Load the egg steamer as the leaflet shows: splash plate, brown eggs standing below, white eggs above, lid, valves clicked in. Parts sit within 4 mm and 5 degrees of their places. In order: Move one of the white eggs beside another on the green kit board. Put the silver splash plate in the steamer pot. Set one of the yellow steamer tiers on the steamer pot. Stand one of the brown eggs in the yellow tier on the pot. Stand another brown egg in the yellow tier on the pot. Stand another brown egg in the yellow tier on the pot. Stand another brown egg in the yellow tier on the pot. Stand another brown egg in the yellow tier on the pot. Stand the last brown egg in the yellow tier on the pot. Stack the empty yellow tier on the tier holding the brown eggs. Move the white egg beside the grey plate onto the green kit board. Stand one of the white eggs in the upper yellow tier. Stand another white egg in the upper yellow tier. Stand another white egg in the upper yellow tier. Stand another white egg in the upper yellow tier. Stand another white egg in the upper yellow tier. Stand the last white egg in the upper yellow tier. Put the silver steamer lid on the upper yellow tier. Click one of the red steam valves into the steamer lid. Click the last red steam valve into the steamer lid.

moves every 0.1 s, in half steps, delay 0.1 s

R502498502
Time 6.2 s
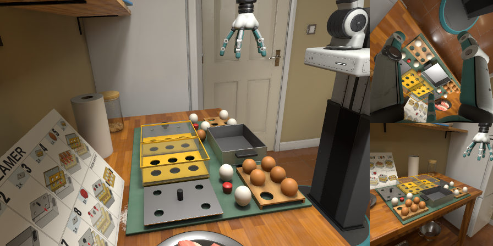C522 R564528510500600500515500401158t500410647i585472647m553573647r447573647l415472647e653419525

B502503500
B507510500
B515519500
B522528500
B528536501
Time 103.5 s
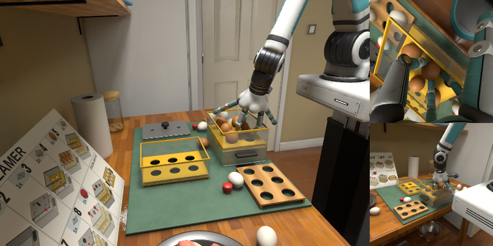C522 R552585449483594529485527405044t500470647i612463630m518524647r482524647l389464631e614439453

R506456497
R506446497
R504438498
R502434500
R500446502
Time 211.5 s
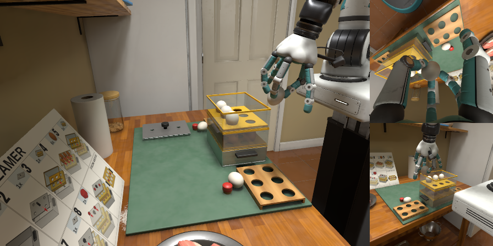C522 R563541413472595512409477466035t500474647i589471645m515520647r485521647l408471644e646434468

R482496567517470489500
R482506567517472489500
R482514567515472487500
R482520567515470487500
R484522567515470487500
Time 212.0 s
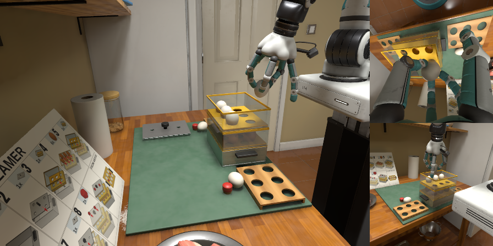C522 R558544431479596519421494439035t500474647i589471645m515520647r485521647l408471644e646434467

R484524567513470487500r506489495l501500500
R484524567513470485500
R484524567515472485500
R484524565515472487500l502500501
R484524565513470487500
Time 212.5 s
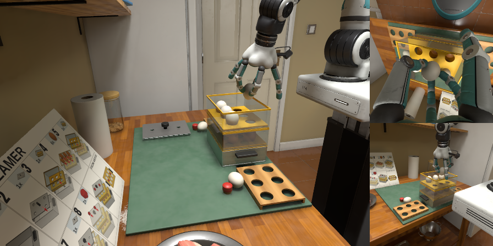C522 R554552451486595527444515418035t500474647i589471645m515520647r485521647l410471645e641434464

R484526565513470487500
R487528561513474487500
R490530549511480491500
R493532530504488496500
R497526514502496500500
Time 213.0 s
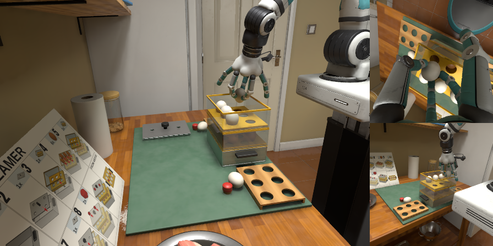C522 R551559463489594532462526411035t500474647i589471645m515520647r485521647l411471646e633434462

R499514506
R502506502500500500500
hold
hold
hold
R500508504
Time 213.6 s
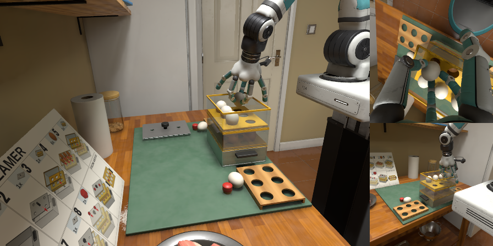C522 R550562463489594532462526411035t500474647i589471645m515520647r485521647l411471646e631434462

R500520504502500502500
R500524504
R500522504
R500518504m494491495r505488494
R502514504t500509496m495493497r504491496
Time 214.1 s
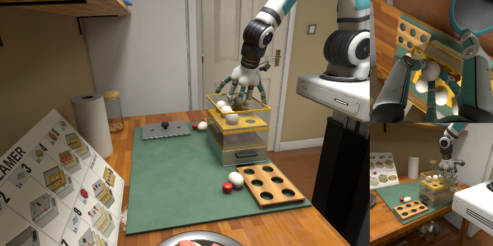C522 R550567464488594533462527411035t500474647i589471645m515520647r485521647l411471646e626435460

R502508502t500503499m498498499r502497499
Rt500499500m501500500r500501500
Rm501501500
Rr500501500
Rt500500499m501501500r499501500
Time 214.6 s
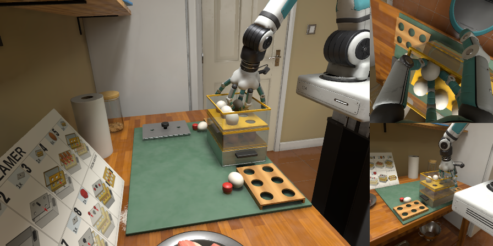C522 R550569464488594533462527411039t500472647i589471645m516521647r484522647l411471646e625435460

Rt500497500m502502500r498503500
Rt500496500m502503500
Rt500497500i502500499l498500499
Rt500500499i512496493l487496493
Ri515495491r500500499l482494489
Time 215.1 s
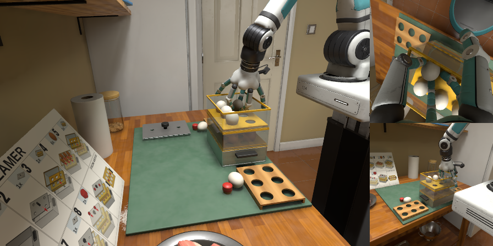C522 R550569464488594533462526411046t500468647i590471645m518524647r482525647l410471645e625435460

Ri515495490l483495488
Ri512496491l488496490
Ri509497492l492498493
Ri507498494
R502496502l497499498
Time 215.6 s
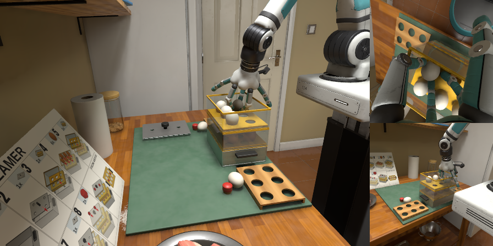C522 R550569464488594533462526411045t500470646i609464632m518525647r482525647l389464631e625435460

R502482500m500500499
R502464496
R503450488498506502500
R502444482498512504500t500498500m501502500r499502500
R498450476495522506500t500494500m504505500r497505500
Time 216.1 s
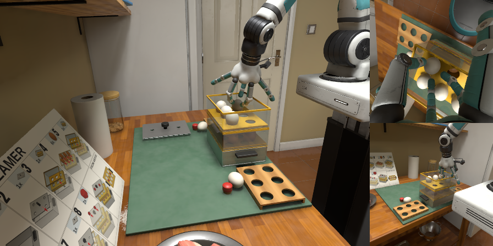C522 R550560462488594533459525412045t500470646i612464629m518524646r482525647l387463629e633434462

R492460471494532505500t500493500m504506500r496506500
R491468467493536507500
R491474467495536508500m502503500
R491478465495536506500
R489484465495536506500
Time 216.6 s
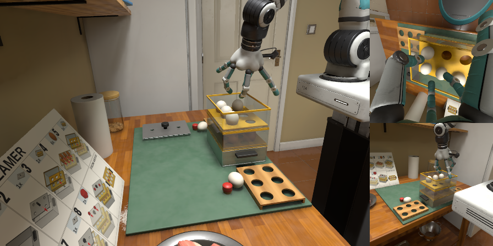C522 R548551453492595531433518428059t500462646i612464629m522530646r478531647l387463629e632434461

R489490463495536508500
R491496463497536508500
R491498463497536506500
R491500465495534506500
R491498465495534506500
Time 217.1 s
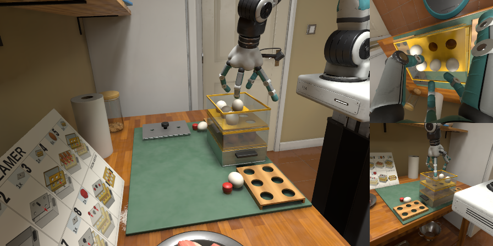C522 R545549442497595531411511456060t500462646i612464629m522531646r478531647l387463629e626435457

R491498463497536506500
R491498463497536506500
R491500463497536508500
R491500463497536508500
R491498463495536506500
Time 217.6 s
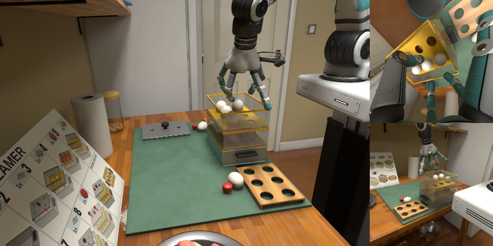C522 R542549430501596529401504489060t500462646i612464629m522531646r478531647l387463629e619437452

R491498465495536506500
R491498465497536506500
R491498463497536508500
R491498463497536508500
R493498463497536506500
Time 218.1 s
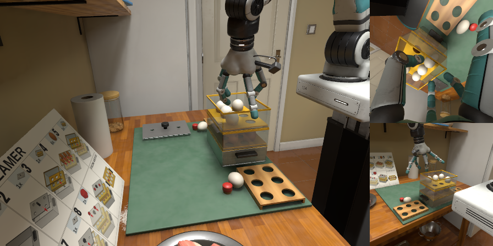C522 R539549419505596526403498524060t500462646i612464629m522531646r478531647l387463629e614440448

R493500463495536506500
R491502463495536508500
R491506467497536506500
R493516469497536506500
R494528471499536506500
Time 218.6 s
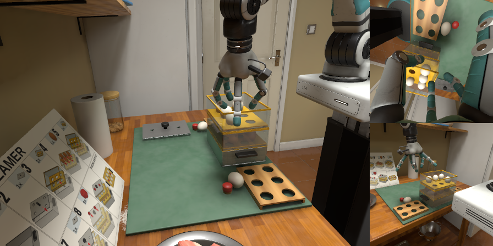C522 R537550409508597521418494557060t500462646i612464629m522531646r478531647l387463629e608443443

R494542475500536504500
R494554477500536504500
R496564480500536504500
R498570482500536504500
R497574484500536504500
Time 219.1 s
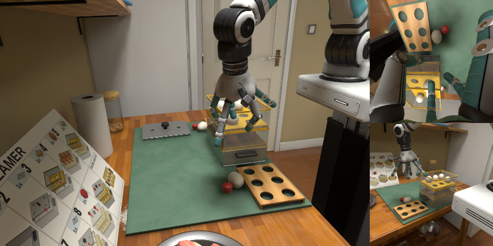C522 R535565401511598519443491582060t500462646i612464629m522531646r478531647l387463629e599450436

R495574484500536504500
R497570484500534504500
R497566486500530504500
R501556492500522502500
R502544498500512502500
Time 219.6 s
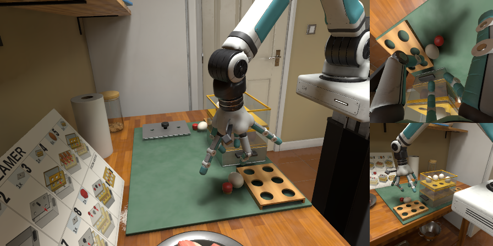C522 R534586396514598516472489595060t500462646i612464629m522531646r478531647l387463629e590460430

R502526502
R504510502
R502502502
hold
hold
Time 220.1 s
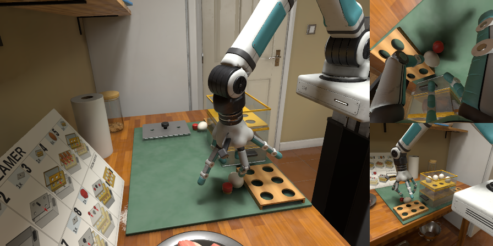C522 R534591396514598515475489596060t500462646i612464629m522531646r478531647l387463629e588461429

hold
R504510504
R504524504498498498500
R504534504
R502538504
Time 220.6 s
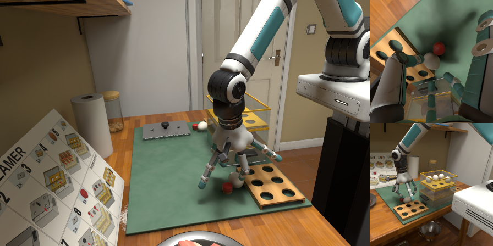C522 R534596396515598515474489596060t500462646i612464629m522531646r478531647l387463629e586464428

R503534506
R504524504
R502512504
R502502502
R502498502
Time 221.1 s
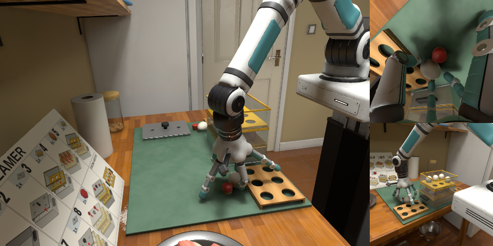C522 R534602397515598515474489596060t500462646i612464629m522531646r478531647l387463629e584467427

Rt500501500m499499500r501498500
Rt500505500m497496500r503496500
Rt500508500m495493500r505493500
Rt500510500m494491500r506491500
Rt500511500m494491500r507491500
Rt500501499m499499499r501499499
Rt500505497i498501502m497496497r503496497l501500501
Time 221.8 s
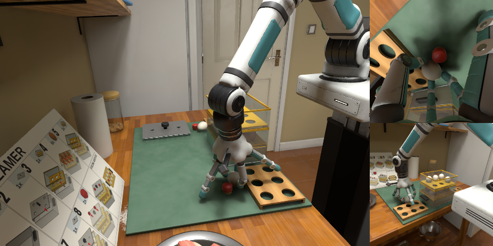C522 R534602397515598515474489596045t500469648i612464629m518525648r482525648l387463629e584467427

Rt500509494i495501504m495493495r505493495l505501504
Rt500511495i494502505m494492496r506492496l506502505
Ri494502505l506502505
Ri494502505l506502505
Ri494502505l506502505
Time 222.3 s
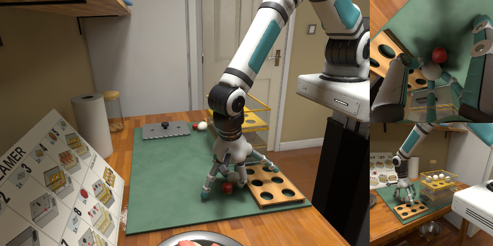C522 R534602397515598515474489596045t500470646i606466634m518525646r482524646l393465634e584467427

Ri494502504l506502505
R502494502i494502504l506502504
R502480502i493502504
R502464500498500502500i493502504r506493496l502501501
R513458491488500501500i493502504l503501502
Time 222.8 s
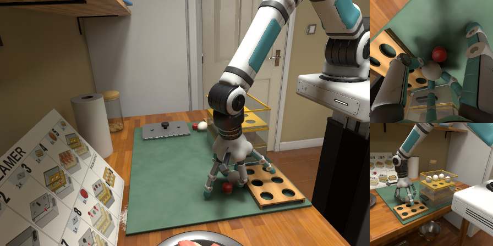C522 R534599397514598514474490596045t500470646i597469641m518525646r482524646l402468641e586464428

R525460484478498500500i494502503l504502502
R534468479470498501500
R538476473464498501500
R541478471462498499500i498501501r506494497l504501502
R543480472462498501500
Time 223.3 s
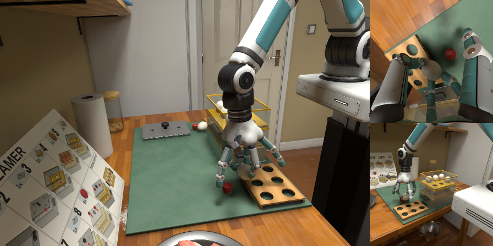C522 R542591390513599489473514595045t500470646i590471644m518525646r482524646l406470643e594454435

R541482471464498501500
R536488473468498501500
R526506480476498500500
R515522487486498499500
R508520495
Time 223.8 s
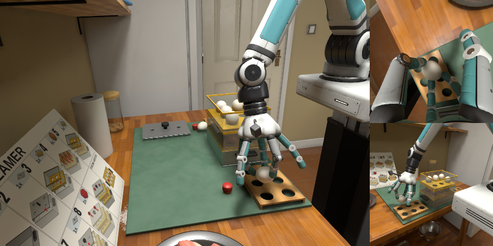C522 R551590382513592463471539587045t500470646i589471645m518525646r483524646l409471645e596452437

R504510498498500500500
hold
hold
R502498502
hold
R502500500
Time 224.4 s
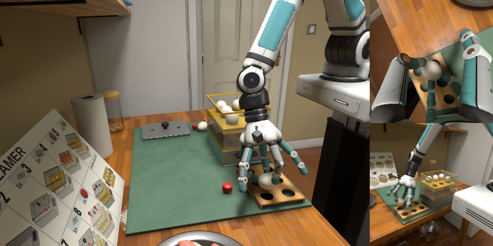C522 R552592381513591462471540587045t500470646i589471645m518525646r483524646l409471645e595453436

R504506496
R505516494
R503520494
R503520494
R502516496
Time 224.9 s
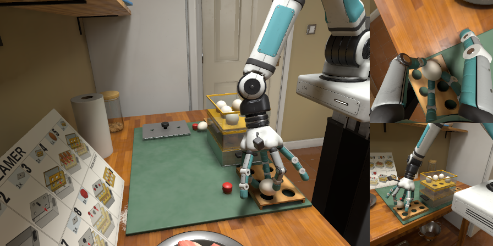C522 R552597379514592462471540587045t500470646i589471645m518525646r483524646l409471645e593455434

R502512500t500507497m495495497r504495498l501500500
R502506502t500503499m498498499r501498499
R502502502t500500499m500501500r500501500l499500500
Rt500500499m501501500r500501500l499500500
Rt500500499m501501500r500502500
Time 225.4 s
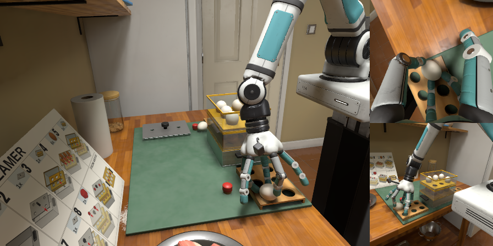C522 R552599378513591462471540587048t500467646i589471645m519525646r482525646l409471645e592457433

Rm501501500r499502500
Rt500498500m502503500r498503500
hold
Rm501502500
Ri503499499r499501500l497499499
Ri512496493r499501500l488496493
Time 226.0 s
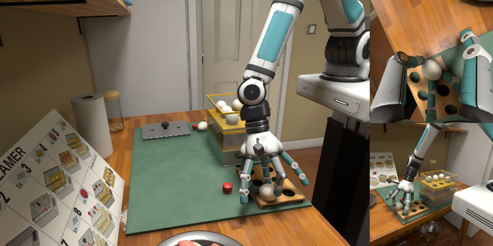C522 R552599379513591462471540587054t500465646i590471645m521528646r480528646l408470645e592457433

Ri513496492m500501500l488496492
Rt500499500i513496492l490497493
R502494502i511496492l491497493
R501480508i509497494l490497492
R499468512502500502500i508497493m499499500r500499500l492497493
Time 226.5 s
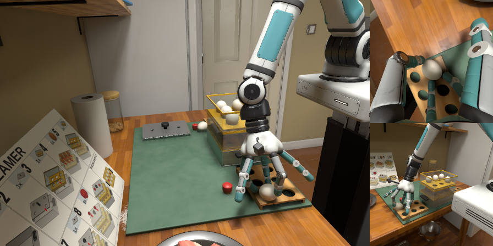C522 R552597379513591462471540587055t500464646i608465634m521529646r479529646l392465634e592455434

R501466506512504503500t500503500m498497500r502496500
R504470498522508506500
R505478492527510508500t500503500m498497500r502497500
R503484488531512509500t500499500m500499500r501500500
R503486486533512511500t500503499i498501502m498497499r502498499l501501501
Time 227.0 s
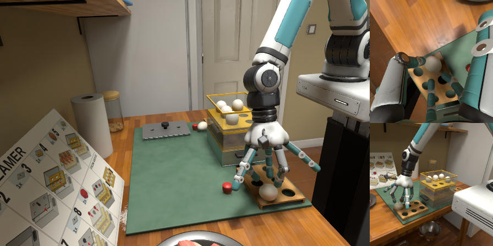C522 R552591378506598481476520595048t500467646i613463629m519526646r481525646l388463629e600451432

R505488488535512511500t500500501i500500501m500499500r501500500l499500500
R505488488533514511500t500499500m499500500
R505488488533514511500t500503499i498500501m498497499r502497499l502500501
R505488488533512511500t500501500i499500500m500500501r500500501l501500500
R505486488533512511500t500501500m500499500r500499500
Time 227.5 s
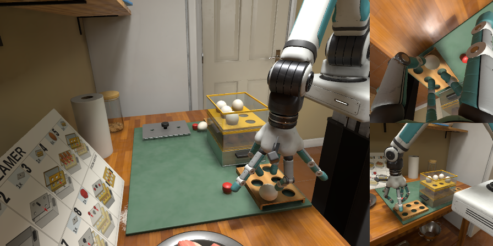C522 R553588375495599513487487598043t500469645i609464633m517524646r483524646l391464632e604454422

R505488488533514511500t500504499i502500498m498497499r502497499l498500499
R505488488533514511500t500500501i505499496m500501500r499501500l496499496
R505490488533512509500t500502499i504499496m498498499r501498499l497499497
R505490488533512509500t500498501m501502501r498502501l497499497
R505490490533512511500i504499496
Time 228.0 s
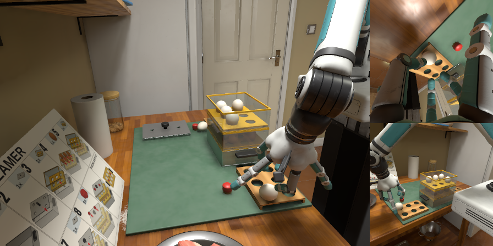C522 R554585372490589544502456590041t500471645i609465633m517523646r483523646l388464630e604463410

R505492492529510509500i504499496
R502506498522506506500i504499496
R501518506512504503500
R501518508506502503500
R501508506
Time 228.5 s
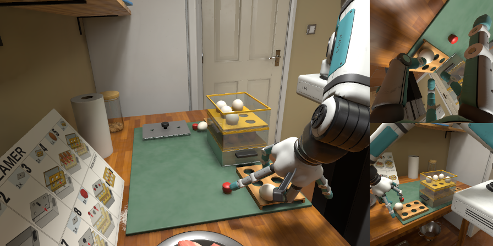C522 R554587372488579560509441580045t500469646i608465633m518524646r482524647l388463629e603472402

hold
R502500502
hold
hold
R499510506498500500500
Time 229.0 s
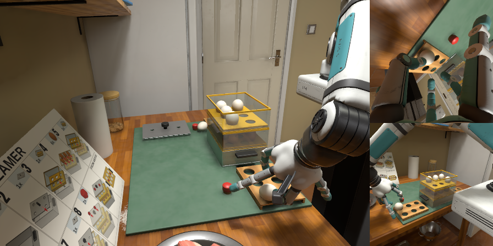C522 R554588372488579560509441580045t500469646i608465633m518524646r482524647l388463629e603473402

R497524508
R497532510
R497534510
R499532512
R499524512
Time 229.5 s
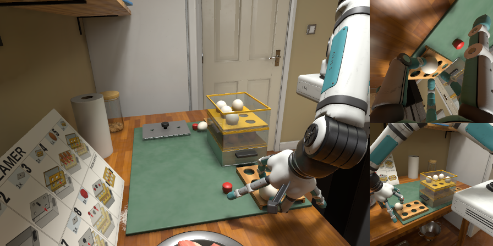C522 R553596374488580559509441580045t500469646i608465633m518524646r482524647l387463629e601477400

R501512508
hold
R502498502
Rt500501500m499499500r501499500
Rt500504500m497496500r503496500
Rt500508500m495493500r505493500
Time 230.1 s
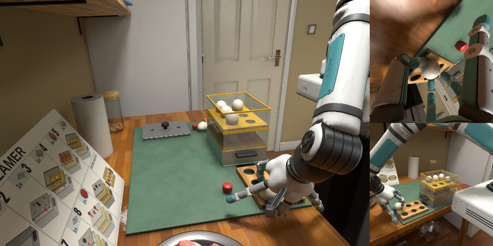C522 R553598375488580559509441581042t500470646i608465633m517523647r483523647l387463629e600478400

Rt500510500m494491500r507491500
Rt500501500m493491500r504495500
Rt500503498m499498498r502497498
Rt500508495i502499498m497496495r504494495l504501504
Rt500513494i499500501m495494494r506492494l506502505
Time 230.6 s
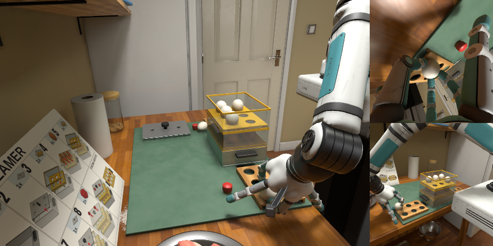C522 R552598375488580559509441581035t500473647i608465633m514519647r485520647l388464630e600478400

Rt500509496i496501504m496496497r504494496l506502505
Ri495501504l506502505
Ri495502504l506502505
Ri495502504l506502505
Ri497501502m496495497l506502504
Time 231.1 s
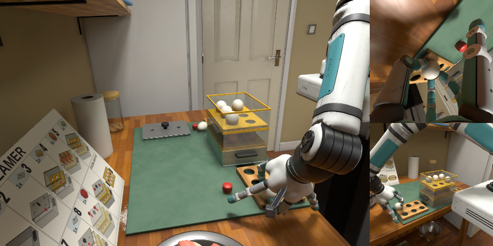C522 R552598375488580559509441581035t500474646i602467639m514520646r485521647l397467638e600478400

R502494502m496494497r505493496l505502503
R502480500t500509496i499500500l504501502
R502464500500498498500l505502503
R503452508501490494500l506502503
R503448516501482490500r505492497
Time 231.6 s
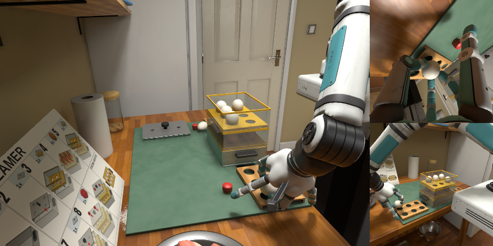C522 R553592375488580559505441581034t500474646i595469643m514519646r485520646l405469643e602473403

R502452524501476484500t500510496l504501502
R501460530502470480500t500511495m495493496r506491496l504501502
R501462532502468480500
R503462530502470482500
R503462530502470482500
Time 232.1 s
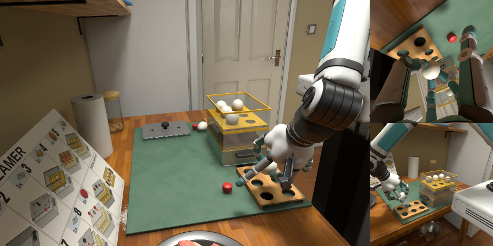C522 R553581382486582556473442577034t500474646i595469643m514519646r485520647l411471645e605462411

R501462532502470480500
R501460532502468480500
R501460532502468480500
R501462530502470480500
R501462530502470480500
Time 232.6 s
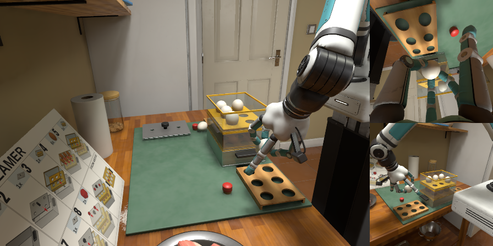C522 R553570391485584553441450563034t500474646i595469643m514519646r485520647l411471645e609453421

R501462532502470482500
R501462532502470482500
R503460530502468480500
R503460530502468480500
R501462532502470480500
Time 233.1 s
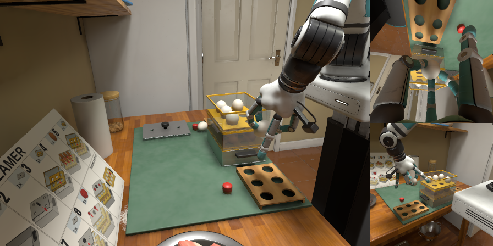C522 R553560399485586549416463540034t500474646i595469643m514519646r485520647l411471645e614445431

R501462532502470480500
R501462532502468480500
R501462530502468482500
R501464532504470482500
R501468532504470482500
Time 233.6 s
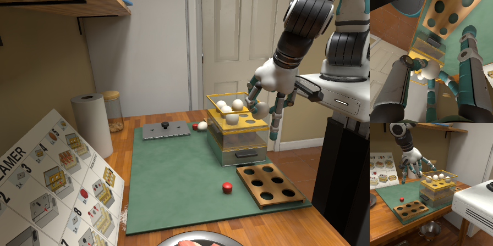C522 R553550407487588546403479512034t500474646i595469643m514519646r485520647l411471645e620440441

R501472532502468482500
R503478534502468482500
R503484536502468482500
R501490536502468482500
R501494536501468484500m495494497r506490495
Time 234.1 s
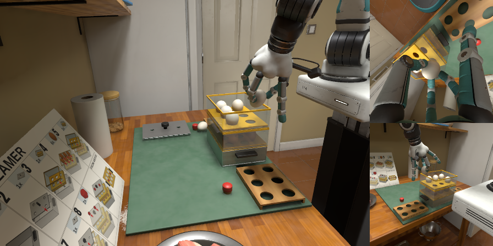C522 R553546416488589544402497481034t500474646i595469643m514519646r485520647l411471645e624437448

R503498536501466484500
R503500538501466484500
R503504536501468486500
R501506536499468486500
R501508536499466486500
